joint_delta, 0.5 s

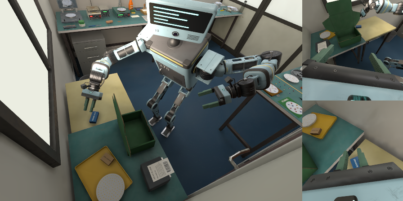R joints 93 35 -56 87 -130 57 18, 719 -167 91, 68 33 -65, 45 -89 2, 28. L joints 91 134 -53 139 -14 41 -83, 333 347 286, 60 -64 -48, -80 -54 -28, 110. Torso joints 335. Base. Camera 914 427 828, -54 -38 -75, -65 75 9

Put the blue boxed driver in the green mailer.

R436549494493641408295528 B500500500
